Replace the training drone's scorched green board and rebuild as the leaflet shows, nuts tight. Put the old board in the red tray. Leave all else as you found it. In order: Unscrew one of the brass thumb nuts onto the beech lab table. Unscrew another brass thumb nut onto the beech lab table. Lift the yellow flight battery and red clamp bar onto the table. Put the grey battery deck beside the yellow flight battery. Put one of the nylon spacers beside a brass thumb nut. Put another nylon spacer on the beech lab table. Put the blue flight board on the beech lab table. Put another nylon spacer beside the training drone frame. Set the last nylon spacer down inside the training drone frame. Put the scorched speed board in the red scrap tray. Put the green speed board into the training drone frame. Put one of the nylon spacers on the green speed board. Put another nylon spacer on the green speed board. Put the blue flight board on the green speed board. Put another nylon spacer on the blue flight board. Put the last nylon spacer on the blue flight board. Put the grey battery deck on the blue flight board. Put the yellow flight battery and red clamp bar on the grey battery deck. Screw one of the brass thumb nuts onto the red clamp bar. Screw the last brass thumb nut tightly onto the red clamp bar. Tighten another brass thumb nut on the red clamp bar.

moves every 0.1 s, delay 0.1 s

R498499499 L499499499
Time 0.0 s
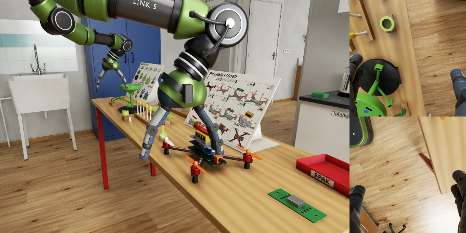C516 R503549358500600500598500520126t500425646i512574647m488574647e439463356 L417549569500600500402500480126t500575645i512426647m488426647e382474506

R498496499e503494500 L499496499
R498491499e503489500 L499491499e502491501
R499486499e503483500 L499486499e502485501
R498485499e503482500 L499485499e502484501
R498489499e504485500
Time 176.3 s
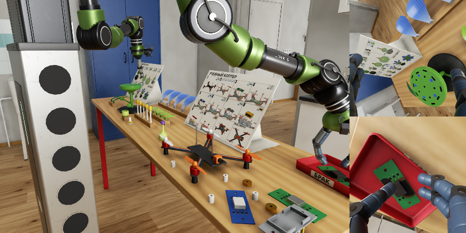C516 R609576398499600501415499552032t500475646i512523647m488523646e516486394 L460523593522570568478572434126t500575645i512426647m488426647e425490486

R455504467498578500500
R454506466499579500500
R453508466500579501500
R452509467502579501500
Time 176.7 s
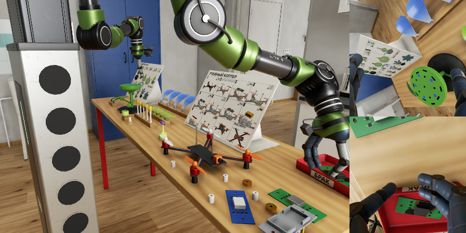C516 R595578389501600501478499598032t500475646i512523647m488523646e513487394 L460523593522570568478572434126t500575645i512426647m488426647e425490486

R452509468502579501500
R454509470502575501500
R458509473500567502500
R465508478499555503500
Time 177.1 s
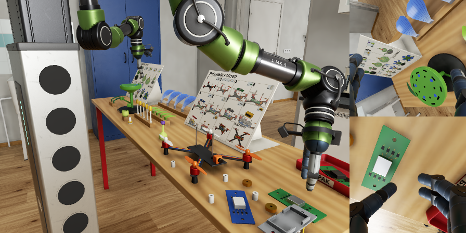C516 R580581379503600502562496578032t500475646i512523647m488523646e511488390 L460523593522570568478572434126t500575645i512426647m488426647e425490486

R474506483498542504500
R482503489499528504500
R490501494499516503500
hold
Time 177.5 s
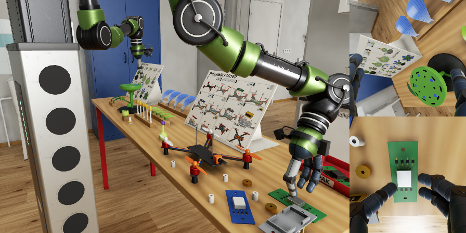C516 R574582375501600500586499552032t500475646i512523647m488523646e512488389 L460523593522570568478572434126t500575645i512426647m488426647e425490486

R498500499
R499500499500501500500
hold
hold
R499506500t500501500
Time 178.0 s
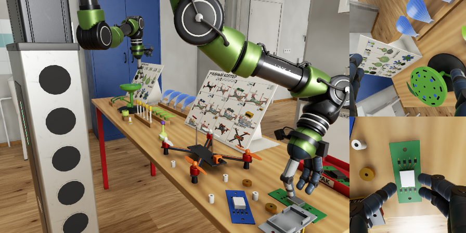C516 R573583374500600500588500548032t500475646i512523647m488523646e512487388 L460523593522570568478572434126t500575645i512426647m488426647e425490486

R499513501
R499517501501500499500
R499517501
R499512500
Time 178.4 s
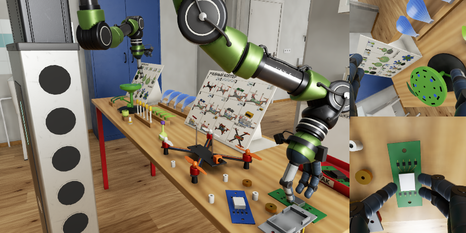C516 R573587375500600500588500548031t500476646i512523647m488523646e514487388 L460523593522570568478572434126t500575645i512426647m488426647e425490486

R499506500500500500500
hold
hold
hold
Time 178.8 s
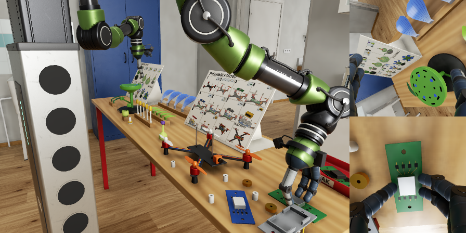C516 R573588375500600500588500548031t500476646i512523647m488523646e516486388 L460523593522570568478572434126t500575645i512426647m488426647e425490486

hold
Rt500505500i500495500m500496500
R499500499
Rt500505500i500495500m500496500
Rt500501500i500499500m500496500
Rt500502499i500498499m500499500
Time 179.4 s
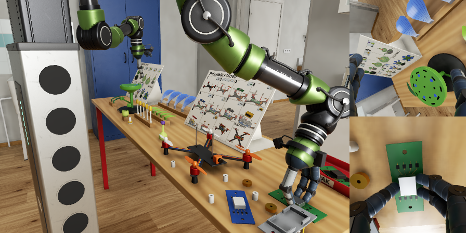C516 R573589375500600500588500548022t500480645i512519646m488520646e516486388 L460523593522570568478572434126t500575645i512426647m488426647e425490486

Rt500506498i500495498m500497499
Rt500509497i500493498m500495498
R500500500
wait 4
R499496499
R499489499
